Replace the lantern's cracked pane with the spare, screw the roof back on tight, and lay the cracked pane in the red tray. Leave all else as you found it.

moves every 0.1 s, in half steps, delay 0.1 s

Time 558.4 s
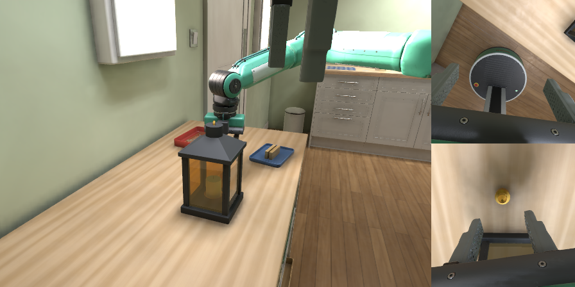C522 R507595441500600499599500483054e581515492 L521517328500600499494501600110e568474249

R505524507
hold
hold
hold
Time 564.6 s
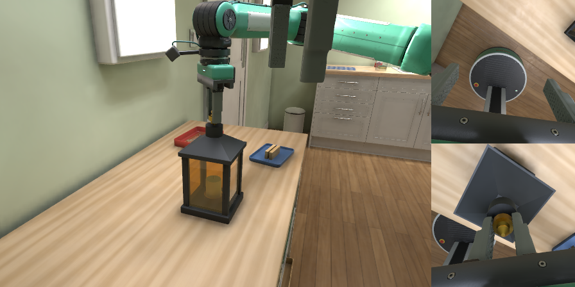C522 R499554408500600500465500593023e564501474 L521517328500600499494501600110e568474249

R503502500502594501500e498496496
R503502500502606501500
R503502500502608501500e497488492
R503502500502608501500
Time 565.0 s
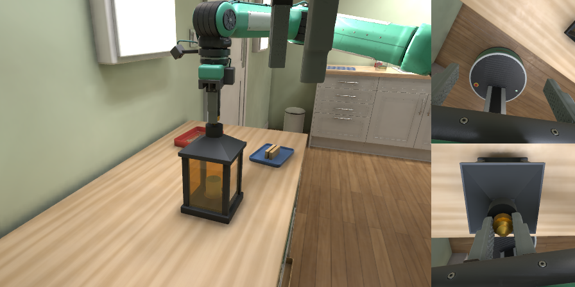C522 R499554408500600500529500596023e565500474 L521517328500600499493501600110e568474249

R503502500502608501500
R503502500502608501500e497494495
R503502500502608501500
R503502500502608501500e497488492
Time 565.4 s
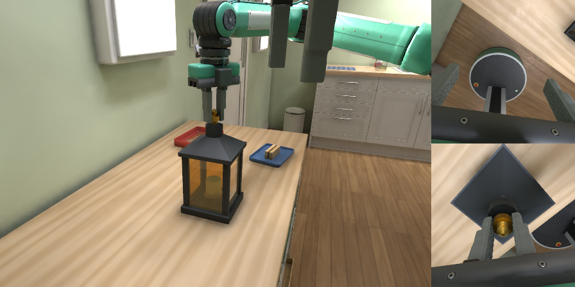C522 R499554408500600500588500548023e565498474 L521517328500600499494501600110e568474249

R503502500502608501500
R503502500502608501500e497490492
R503502500500608500500
R503502500500608500500e497488492
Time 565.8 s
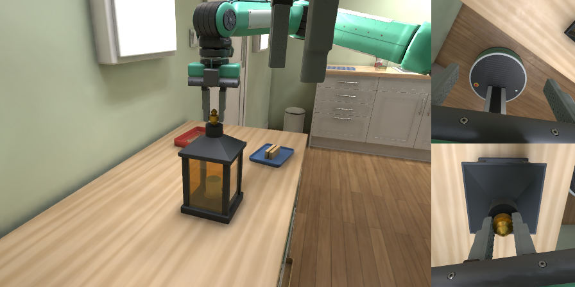C522 R499554408500600500596500473023e565496473 L521517328500600499493501600110e568474249

R503502500502608501500
R503502500502608501500
R503502500500608500500e497490492
R503502500500608500500
